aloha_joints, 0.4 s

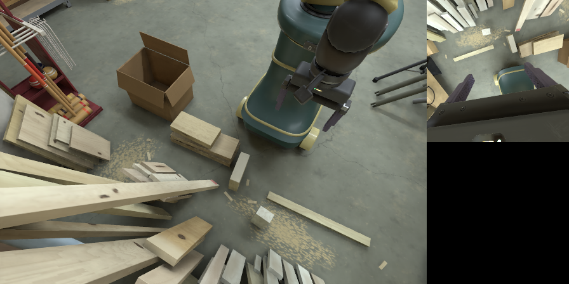R joints -25 29 -13 128 15 25 0, 427 94 694, 0 0 -100, 0 -100 0, 110. Torso joints 453. Camera 812 80 1112, -43 -26 -87, -53 85 0
[-0.429, 0.507, -0.219, 2.227, 0.254, 0.430, 0.006, 1.00, 0.453]

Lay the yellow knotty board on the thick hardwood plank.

[-0.430, 0.504, -0.220, 2.230, 0.254, 0.430, 0.006, 1.00, 0.410]
